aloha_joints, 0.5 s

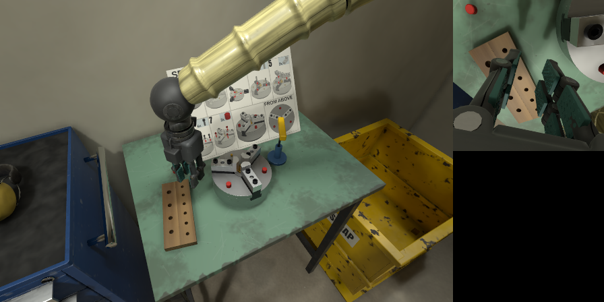R joints 118 27 52 109 -72 -60 -52, 689 -51 100, 0 0 -100, -86 -51 0, 32. Torso joints 654. Camera 297 53 582, 61 -34 -71, -52 -85 -4
[2.051, 0.469, 0.900, 1.896, -1.257, -1.045, -0.908, 0.28, 0.654]

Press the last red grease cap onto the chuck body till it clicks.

[1.967, 0.314, 0.848, 1.588, -1.144, -1.007, -0.337, 0.28, 0.655]
